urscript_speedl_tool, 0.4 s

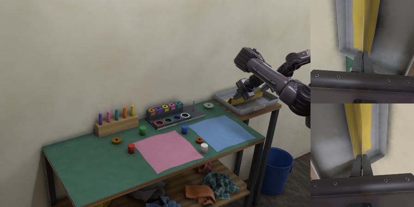R 671 968 1953, -31 79 53, -40 -62 68, 3. L 490 968 1844, -32 79 53, 40 62 -68, 2. Base. Camera 1038, 2 49 87, 100 -4 0

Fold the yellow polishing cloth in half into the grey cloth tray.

speedl(in_tool([0.000, -0.026, 0.004, 0.00, 0.00, 0.00]), a=5) # right
rq_move(254) # right
speedl(in_tool([-0.001, 0.024, 0.005, 0.00, 0.00, 0.00]), a=5) # left
rq_move(255) # left
set_base([0.000, 0.000, 0.000])
